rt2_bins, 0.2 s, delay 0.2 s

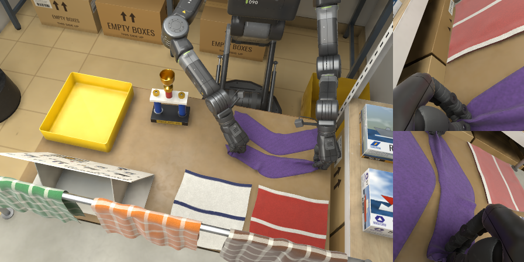R 609 -39 17, 0 0 -100, 64 77 0, 0, tips 15 39 125, 25 50 126, 7 53 125, -10 41 58, -22 41 52. L 637 261 17, 0 0 -100, -95 -32 0, 0, tips 15 -38 126, 24 -50 126, 7 -51 126, -10 -41 57, -21 -40 52. Base. Camera 1293 -111 1173, -53 -7 -84, -14 99 1

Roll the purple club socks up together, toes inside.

0 127 131 140 128 128 128 255 128 128 128 128 128 128 128 128 128 128 128 128 128 128 128 125 129 141 128 128 128 254 128 128 128 128 128 128 128 128 128 127 127 127 128 128 128 128 128 128
